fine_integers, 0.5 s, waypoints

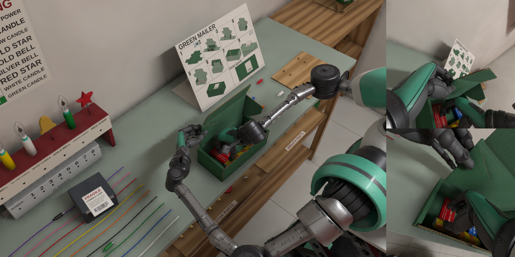R 477 154 54, -5 1 -100, 99 -12 -5, 31, tips 15 23 124, 21 69 126, 4 69 126, -13 70 122, -28 72 109. L 543 202 169, -16 -98 -15, -98 17 -4, 0, tips 14 -42 124, 20 -56 124, 5 -57 122, -12 -56 119, -27 -58 109. Base. Camera 9 809 1142, 45 -46 -76, -72 -69 0
47699,15390,5387,-23213,-20496,493,3139,1481,2256,12431,2099,6887,12585,410,6904,12559,-1265,6990,12160,-2801,7212,10874,54301,20169,16932,11667,-14318,10488,0,1375,-4227,12363,1966,-5646,12433,514,-5710,12221,-1151,-5615,11918,-2731,-5835,10937,0,0,0

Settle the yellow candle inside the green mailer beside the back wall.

48468,15187,5113,-24448,-20859,-1012,2829,1496,2499,12411,2101,6883,12587,413,6907,12556,-1285,7017,12155,-2799,7215,10871,54369,20184,16652,11694,-14292,10434,0,1711,-7008,10990,1953,-4130,11822,514,-5196,12017,-1147,-5140,11789,-2768,-5802,10937,-1,-3,-1
